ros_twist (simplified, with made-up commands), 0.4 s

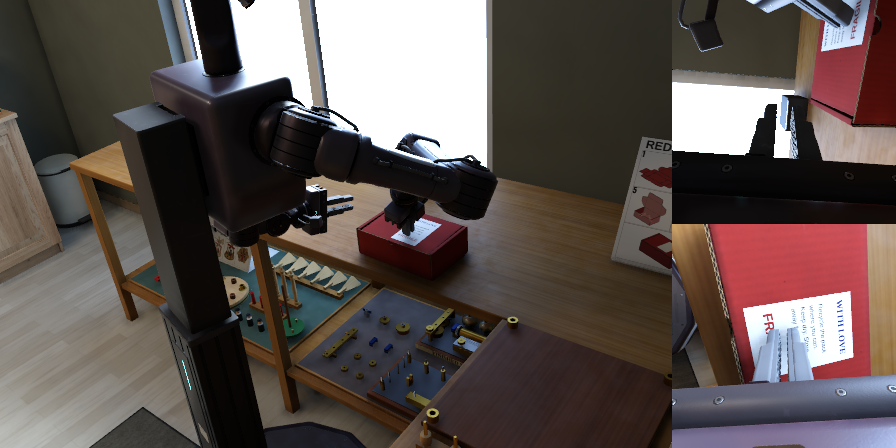R 471 5 876, 24 28 -93, 95 13 29, 6. L 364 105 957, 98 -4 -18, -18 -4 -98, 13. Base. Camera -417 -1107 1723, 45 74 -49, 81 -57 -12

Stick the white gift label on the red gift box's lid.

right_twist: {linear: {x: 0.000, y: 0.001, z: -0.016}, angular: {x: 0.00, y: 0.00, z: 0.00}}
right_gripper: {position: 0.008}
left_twist: {linear: {x: 0.000, y: 0.000, z: 0.000}, angular: {x: 0.00, y: 0.00, z: 0.00}}
left_gripper: {position: 0.013}
cmd_vel: {linear: {x: 0.000, y: 0.000}, angular: {z: 0.000}}
